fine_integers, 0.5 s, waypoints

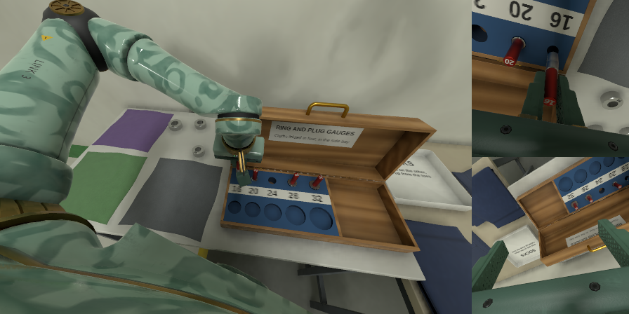R 295 -199 500, 12 1 -99, 0 100 1, 110. L 397 125 111, 24 8 -97, -27 96 1, 14. Base. Head 23 52. Camera 147 29 479, 57 24 -78, 39 -92 0
29534,-19900,49985,-5,30180,86,11000,39715,12479,11083,-3934,28637,622,1432,0,0,0,3982,9010

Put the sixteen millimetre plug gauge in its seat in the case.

29555,-19860,49924,-10,30344,45,11000,39652,12364,10540,-3914,28636,593,0,27,8,-4,3969,9029
